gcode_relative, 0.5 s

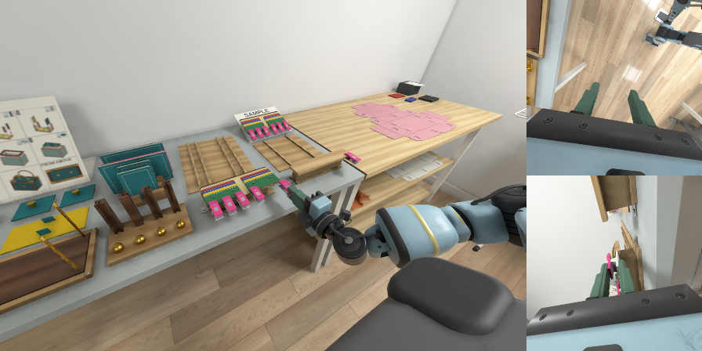R 536 -329 64, 100 4 0, 0 -1 -100, 16. L 355 359 212, 0 0 -100, -98 -18 0, 52. Base. Camera 207 -43 466, 68 -39 -62, -50 -87 0

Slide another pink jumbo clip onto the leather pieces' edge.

T1 G91 G1 X0.1 Y48.9 Z-0.5 A0.0 B0.0 C0.0 S13.5
